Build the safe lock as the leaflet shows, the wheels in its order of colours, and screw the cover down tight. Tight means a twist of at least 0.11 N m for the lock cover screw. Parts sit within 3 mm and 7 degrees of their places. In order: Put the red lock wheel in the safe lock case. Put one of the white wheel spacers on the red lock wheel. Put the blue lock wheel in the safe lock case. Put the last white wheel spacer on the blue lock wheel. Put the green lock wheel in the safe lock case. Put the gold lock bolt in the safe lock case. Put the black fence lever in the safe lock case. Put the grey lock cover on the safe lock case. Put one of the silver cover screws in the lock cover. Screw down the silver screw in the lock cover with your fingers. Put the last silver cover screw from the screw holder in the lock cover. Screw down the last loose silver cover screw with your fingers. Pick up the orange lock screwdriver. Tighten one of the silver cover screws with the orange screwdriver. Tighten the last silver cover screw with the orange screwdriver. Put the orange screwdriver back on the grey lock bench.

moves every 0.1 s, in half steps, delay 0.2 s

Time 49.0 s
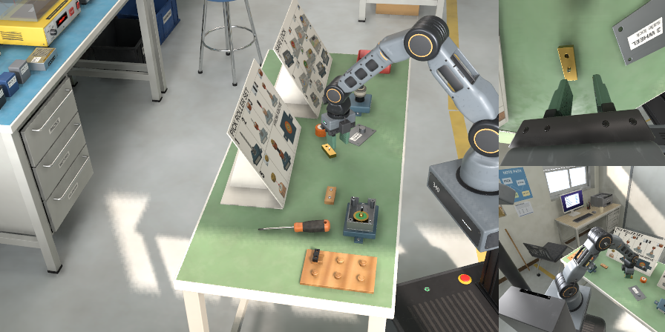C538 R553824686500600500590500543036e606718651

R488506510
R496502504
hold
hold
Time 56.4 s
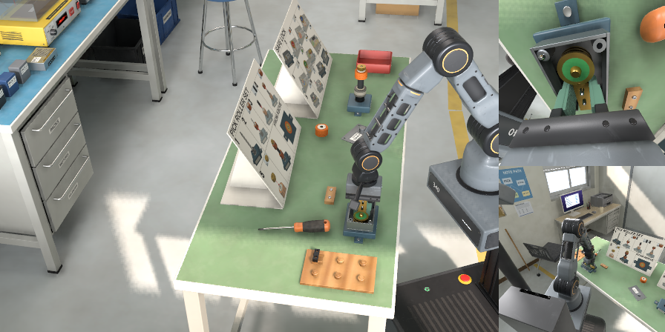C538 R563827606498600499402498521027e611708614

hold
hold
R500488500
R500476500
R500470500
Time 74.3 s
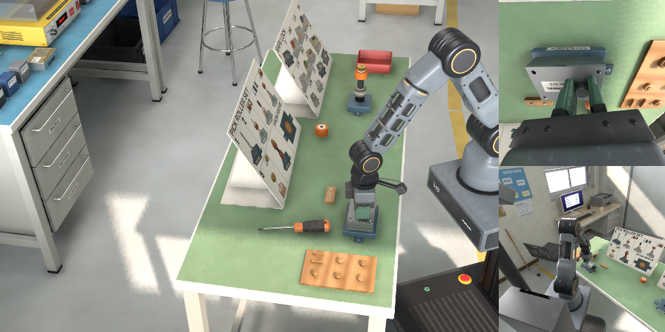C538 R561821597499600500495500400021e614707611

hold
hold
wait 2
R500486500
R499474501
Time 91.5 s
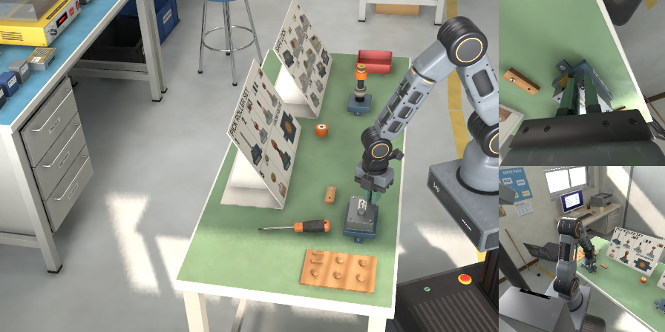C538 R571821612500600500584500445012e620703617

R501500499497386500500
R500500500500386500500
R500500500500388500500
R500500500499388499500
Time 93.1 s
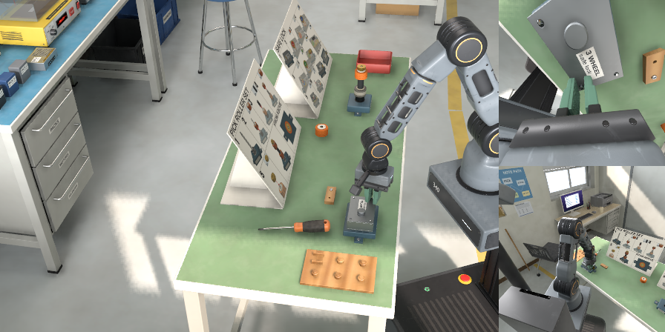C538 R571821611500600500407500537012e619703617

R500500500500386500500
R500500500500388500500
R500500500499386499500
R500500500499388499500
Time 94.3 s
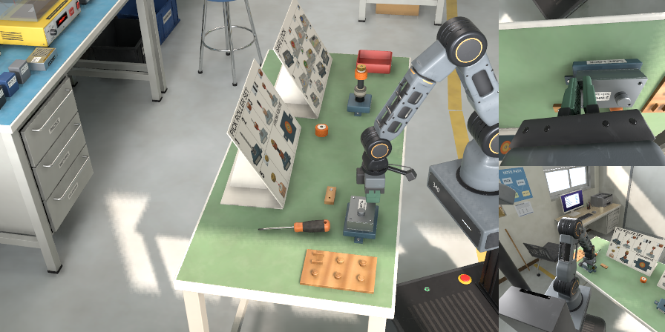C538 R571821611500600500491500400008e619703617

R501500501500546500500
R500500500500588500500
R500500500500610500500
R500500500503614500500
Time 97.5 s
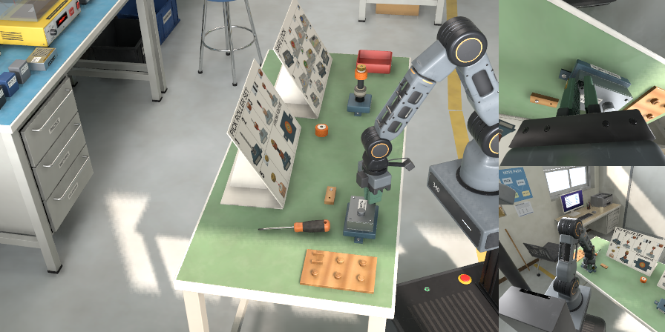C538 R571821612500600500534500406020e620703618

hold
hold
hold
R500500500500454500500
R500500500500408500500
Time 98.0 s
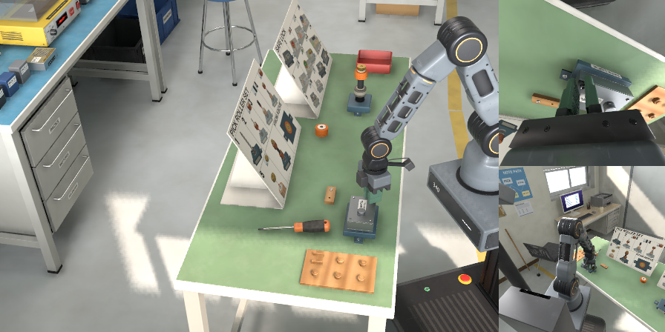C538 R571821612500600500534500406013e620703618

R500500500500390500500
R500500500499388499500
R500500500499386499500
R500500500497386500500
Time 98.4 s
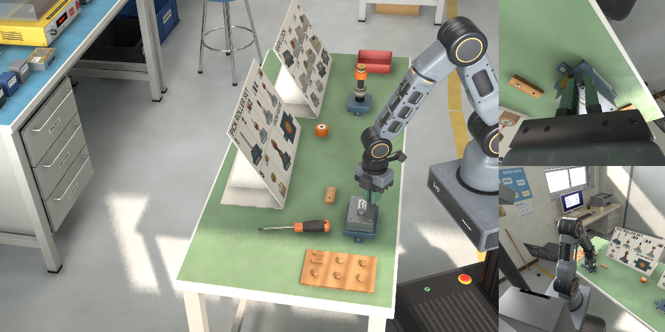C538 R571821612500600500577500436013e620703617

R500500500497388500500
R500500500500386500500
R500500500500386500500
R500500500499388499500
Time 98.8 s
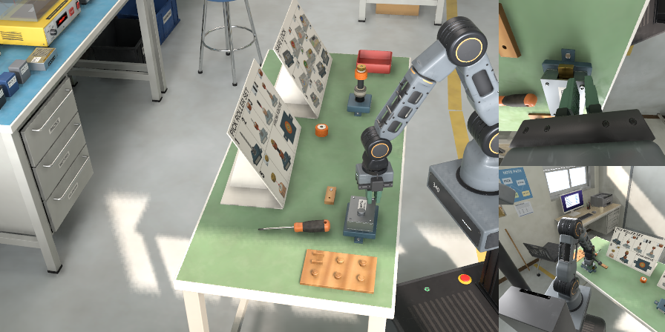C538 R571821612500600500599500515013e620703618

R500500500499388499500
R500500500499386501500
R500500500499386501500
R500500500499386499500
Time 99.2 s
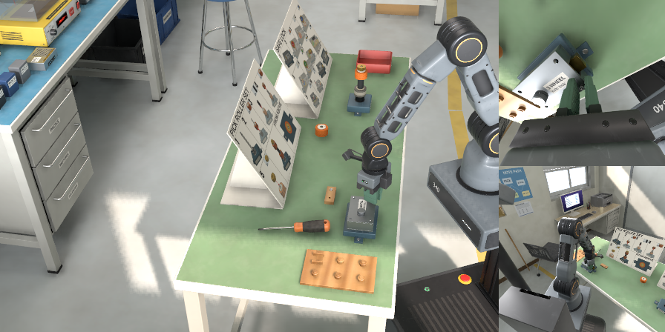C538 R571821612500600500556500583013e619703617

R500500500499388499500
R500500500500388500500
R500498500500388500500
R500500500500386500500
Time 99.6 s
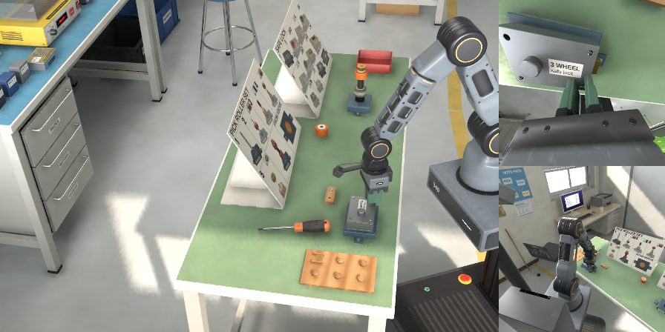C538 R571822611500600500466500594013e620703617

R500500500499388499500
R500500500499386499500
R500500500497388500500
R500500500499386501500
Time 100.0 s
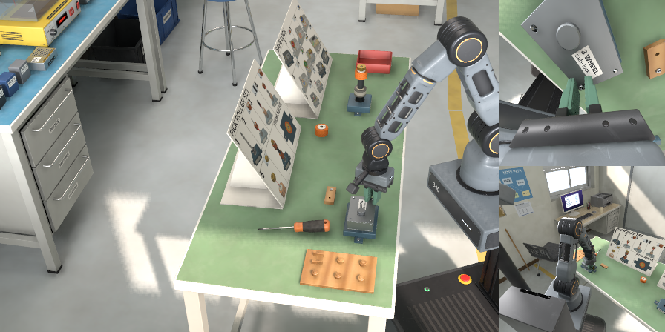C538 R571821611500600500412500547013e620703617

R500500500500388500500
R500500500500388500500
R500500500499388499500
R500500500499386499500
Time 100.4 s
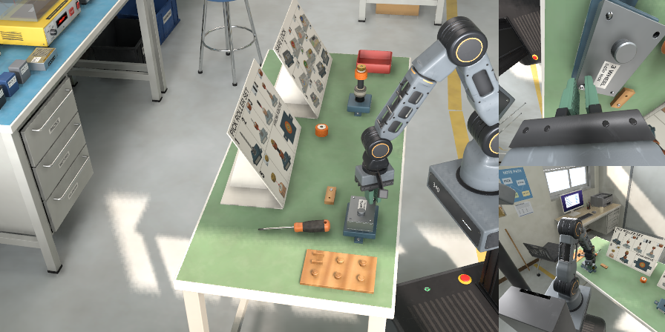C538 R571821611500600500406500466013e620703617

R499500501499388501500
R500500500499396501487
R500498500500434500500
R500500500500474500500
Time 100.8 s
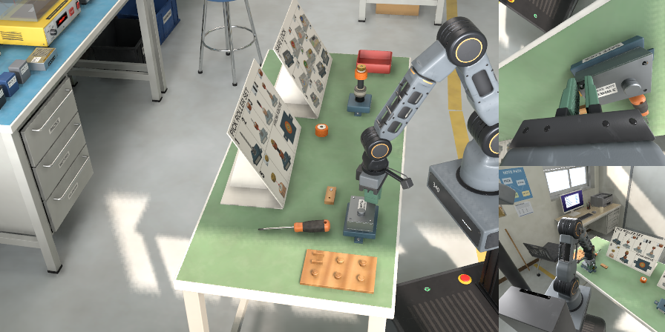C538 R571822611500600500462500407013e620703617

R500500500
hold
hold
R500500500500508500500
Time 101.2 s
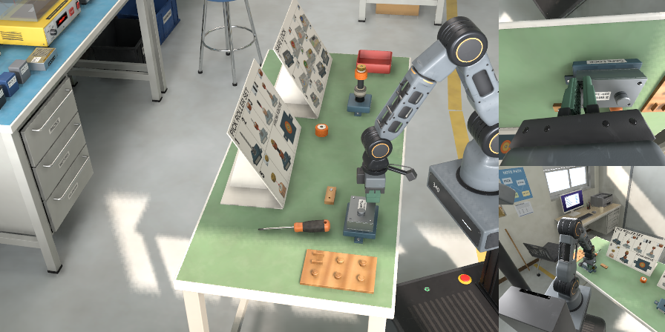C538 R571821611500600500491500400008e620703617

R500500500500546500500
R500500500500588500500
R500500500501610499500
R500500500501612499500
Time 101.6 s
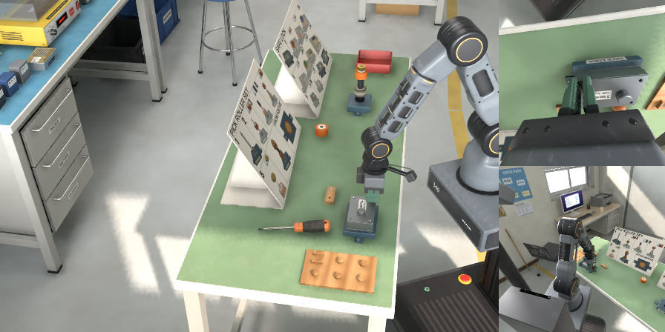C538 R571821611500600500477500403008e620703617

R500500500500614500500
R500500500501614501500
R500500500503612500500
R500500500500612500500
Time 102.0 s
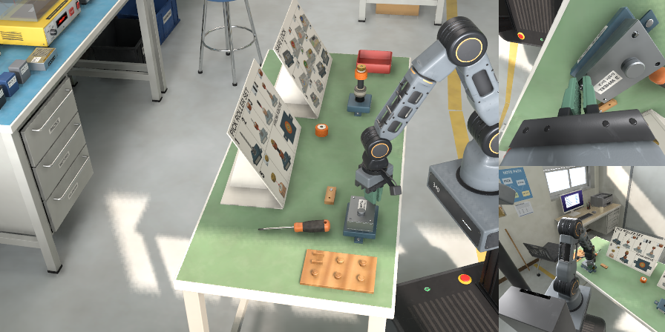C538 R571821612500600500413500450008e620703618

R499500499500612500500
R499500499500612500500
R499500499501614501500
R497500500501614501500
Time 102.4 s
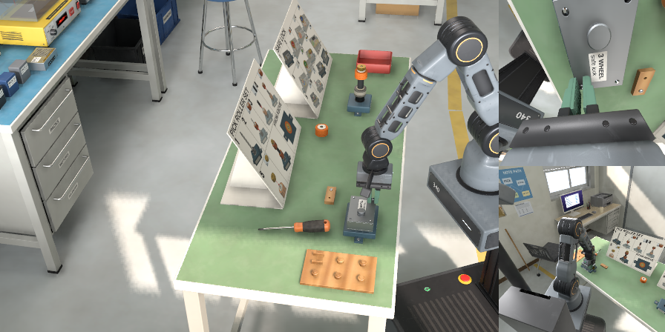C538 R571821612500600500408500540008e620703617

R497500500500612500500
R497500500500614500500
R497500500501614501500
R497500500501614501500
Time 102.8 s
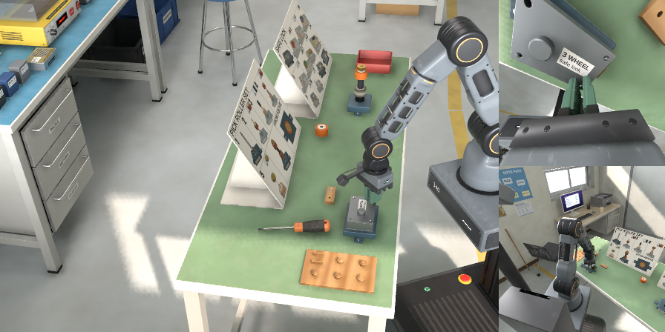C538 R571821611500600500458500591008e620703617

R497500500501612501500
R497500500501612501500
R497500503501614501500
R497500503500614500500
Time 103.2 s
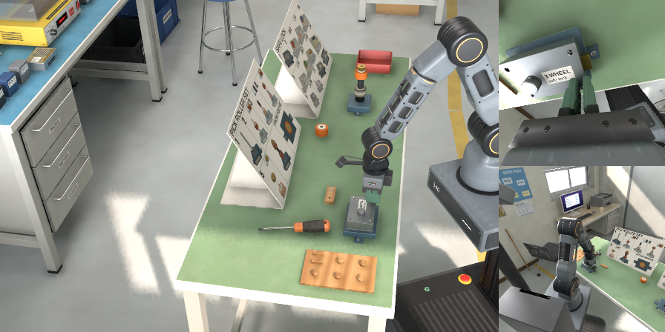C538 R571821611500600500539500592008e620703617

R497500503500614500500
R497500503501614501500
R499500501503614500500
R499498501503614500500
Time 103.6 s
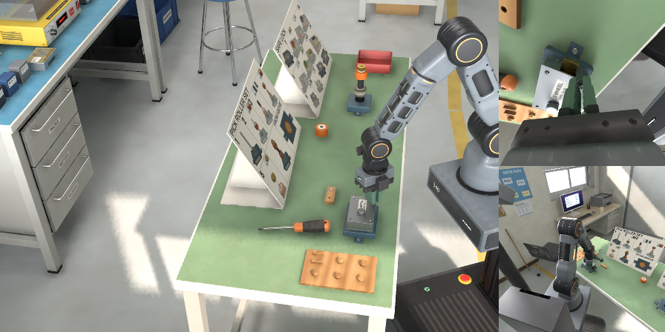C538 R571822611500600499595500532008e619703617

R499498501503612500500
R500498503501612501500
R500498503501614501500
R500498503501606501515
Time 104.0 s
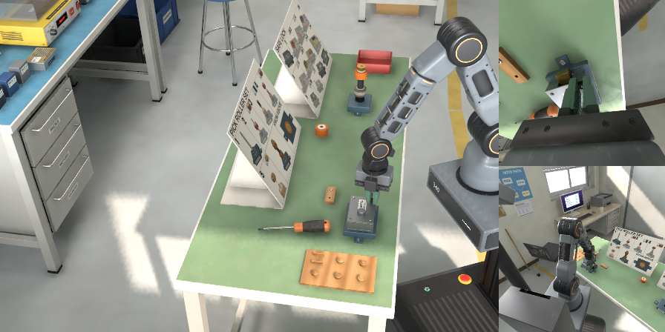C538 R571822611500600500588500452008e619703617

R500498503501568499505
hold
hold
hold
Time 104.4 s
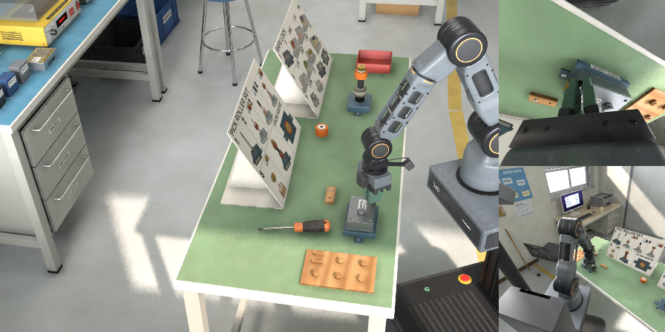C538 R571822611500600500535500406008e619703617

hold
hold
hold
R500500500500454500500
R500500500499408501500
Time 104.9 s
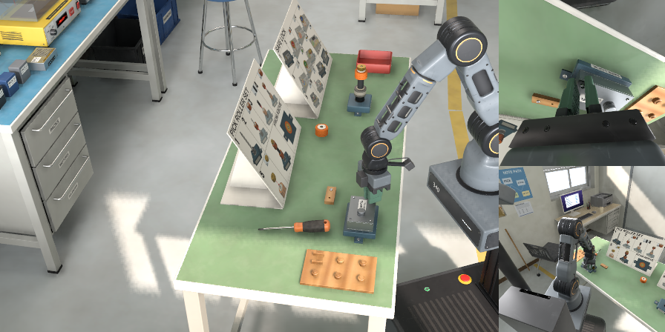C538 R571821612500600500534500406013e620703618

R500500500499390501500
R500500500500386500500
R499500499500388500500
R500500500499388499500
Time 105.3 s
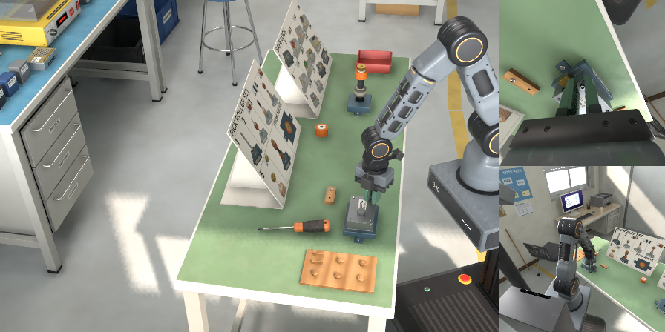C538 R571821612500600500584500445013e620703618

R500500500499388499500
R500500500499388499500
R500500500499388499500
R500500500497388500500
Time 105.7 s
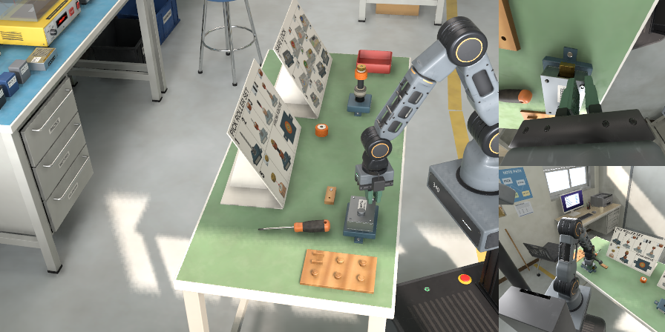C538 R571821611500600500594500535013e620703617

R500500500499388501500
R500500500500386500500
R500500500500386500500
R500500500499388499500
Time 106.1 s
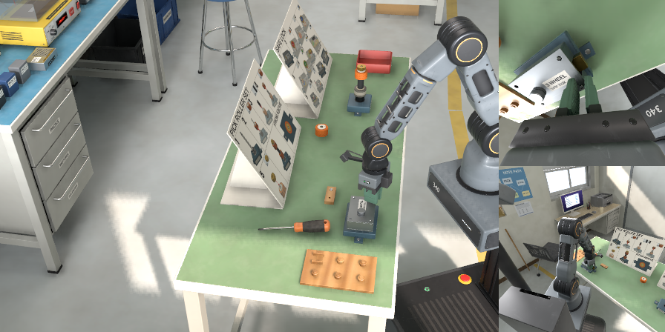C538 R571821612500600500547500589013e620703617

R500500500499386499500
R500500500500388500500
R500500500499388501500
R500500500497388500500
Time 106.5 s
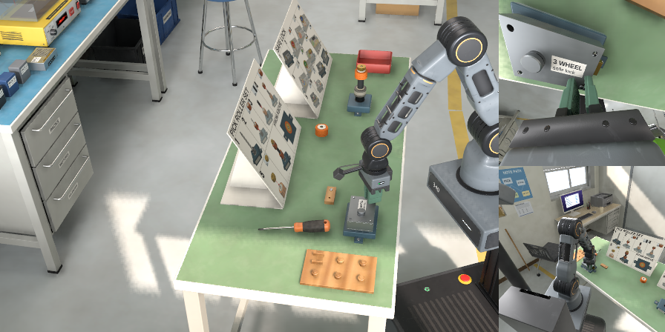C538 R571821611500600500465500594013e620703617

R500500500499388499500
R500500500500386500500
R500500500500388500500
R500500500500388500500
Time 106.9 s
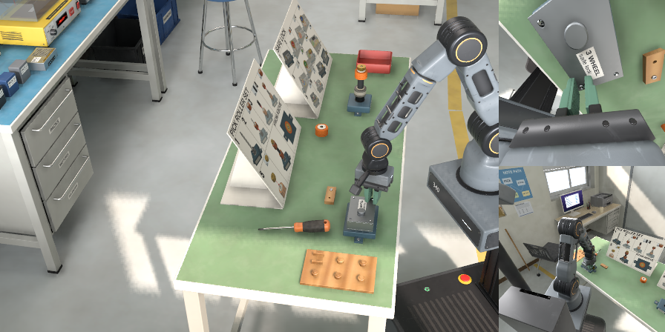C538 R571821611500600500407500537013e620703617

R500500500500388500500
R500500500499388499500
R500500500497388500500
R499500501497386500500
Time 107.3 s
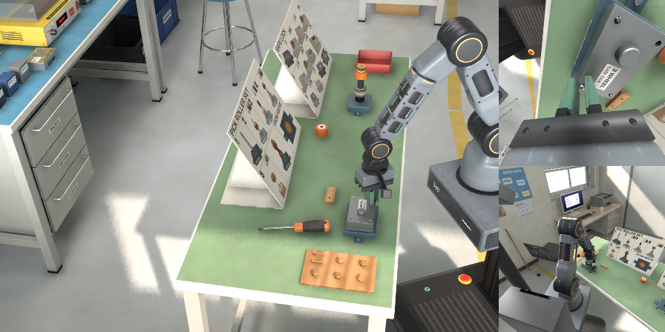C538 R571821611500600500410500457013e620703617

R501500501500388500500
R500500500500396500487
R500500500500432500500
R500498500500474500500
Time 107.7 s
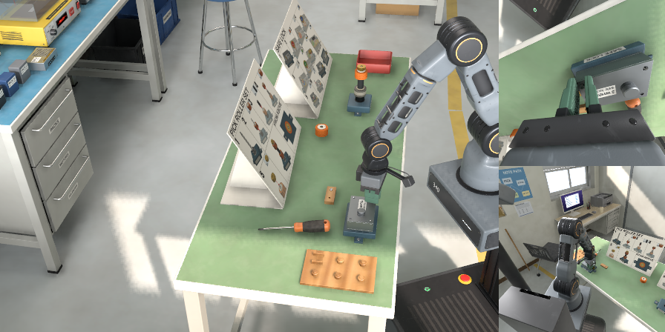C538 R571822612500600500471500404013e620703617

hold
R500500500
hold
R499500501500508500500
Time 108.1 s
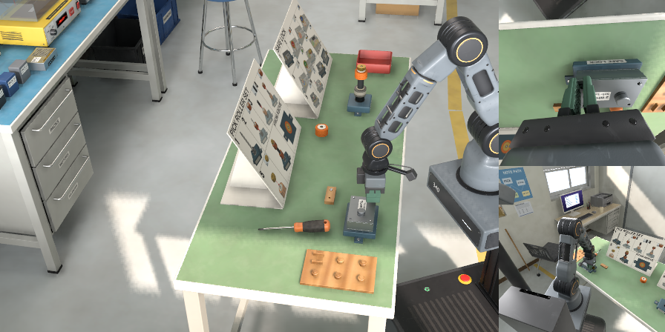C538 R571821611500600500491500400008e620703617

R499500501500546500500
R499500501500588500500
R500500500500610500500
R500500500501616501500
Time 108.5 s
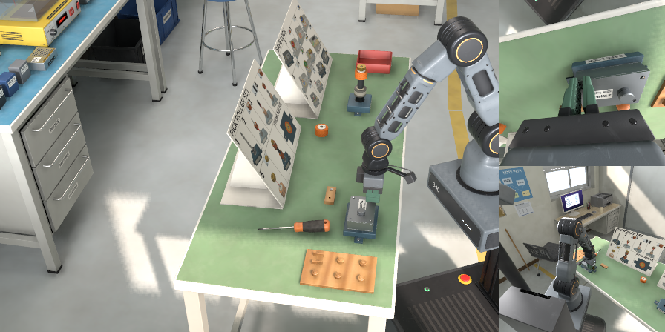C538 R571821611500600500469500405007e620703617

R500500500503612500500
R500500500501612499500
R500500500500614500500
R499500501501614501500
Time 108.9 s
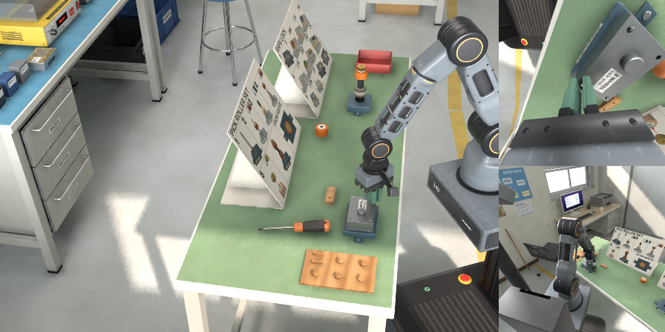C538 R571821611500600500409500459007e620703617

R499500501501612501500
R499500501500614500500
R497500500500612500500
R497500500503612500500
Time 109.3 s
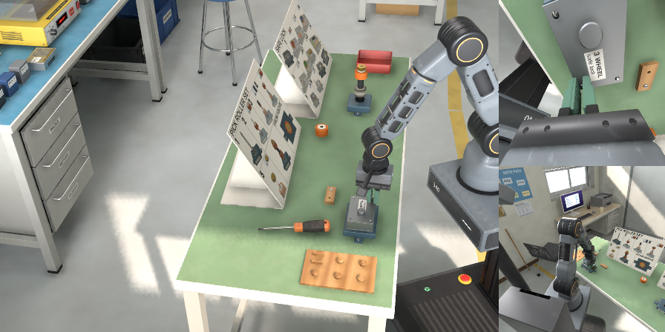C538 R571821612500600500409500541007e620703617

R497500500503614500500
R497500500501614501500
R497500500500612503500
R497500500501612501500
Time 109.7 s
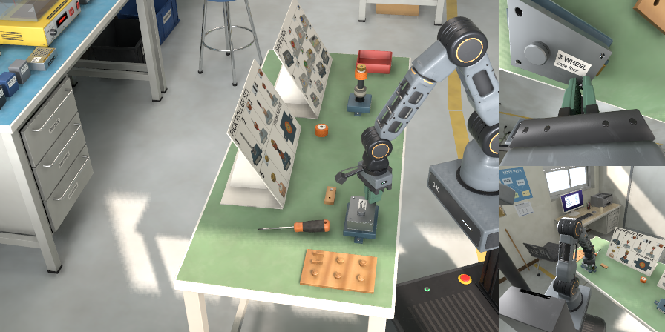C538 R571821611501600500469500595007e620703617

R497500500500612500500
R499500501501612501500
R499500501501614501500
R499500501501614501500
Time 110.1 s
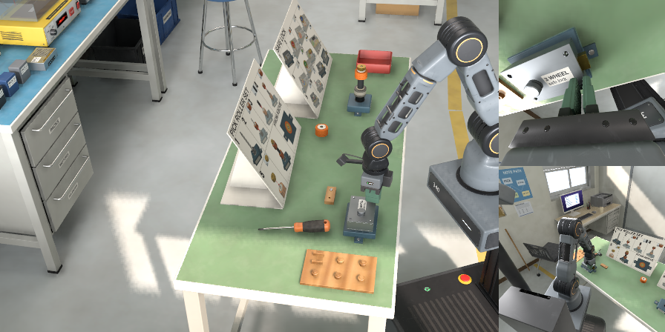C538 R571821611501600500549500587007e620703617

R499500501501612501500
R499500501501612501500
R499500501500614500500
R499500501500614500500
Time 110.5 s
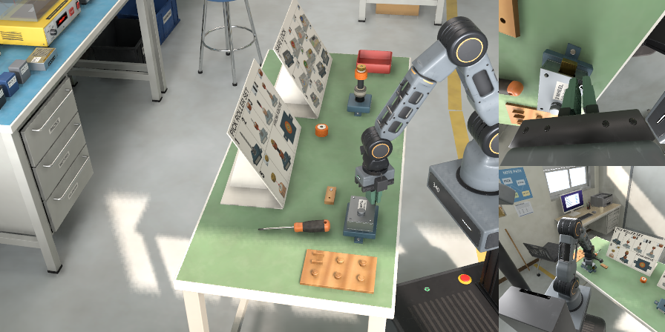C538 R571821611500600500597500523007e620703617

R499500501503614500500
R499500501503612500500
R497500500501614501500
R497500500501606501514
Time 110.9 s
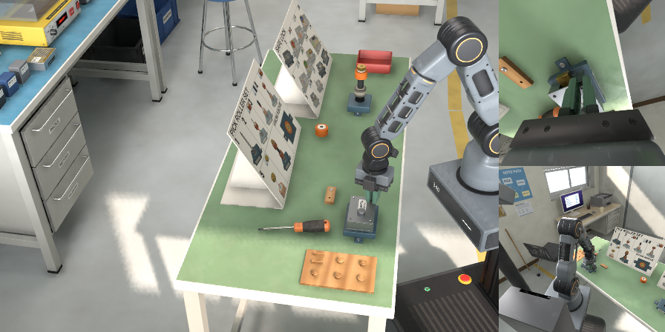C538 R571821612500600500582500442008e620703617

R499500501500566500505
R499500501500524500500
hold
hold
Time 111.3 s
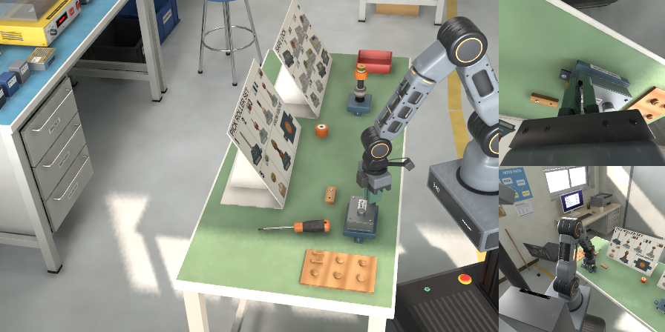C538 R571821611500600500535499406008e620703617

hold
R500500500500500500500
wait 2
R500488500
R500476500
R496466504
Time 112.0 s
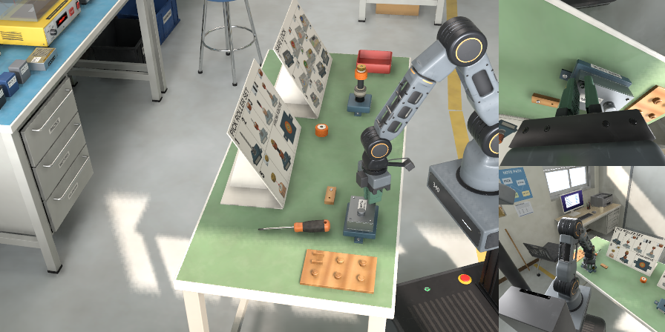C538 R571821612500600500534500406013e619703617

R489468509500496500500
R478478521500470500500
R467490530500442500504
R458496537500424500500
